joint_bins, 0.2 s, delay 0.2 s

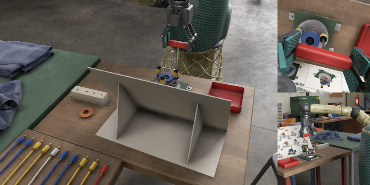R joints 114 19 89 90 112 97 -103, 714 82 212, 0 -1 -100, 9 100 -1, 83. Torso joints 426. Camera 1534 290 658, -71 -34 -62, -38 92 -7

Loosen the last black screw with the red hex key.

129 128 127 127 129 129 132 166 128
